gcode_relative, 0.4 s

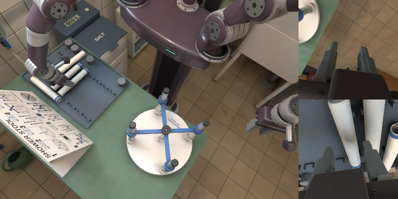R 411 -305 75, -35 0 -94, -2 -100 0, 50. L 192 476 335, 0 0 -100, -38 93 0, 36. Base. Camera 617 243 968, -39 -18 -90, -60 79 10

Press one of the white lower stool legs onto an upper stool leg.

T1 G91 G1 X0.1 Y-0.5 Z-2.6 A0.4 B0.1 C0.6 S49.9
T2 G91 G1 X-0.4 Y-0.2 Z-0.4
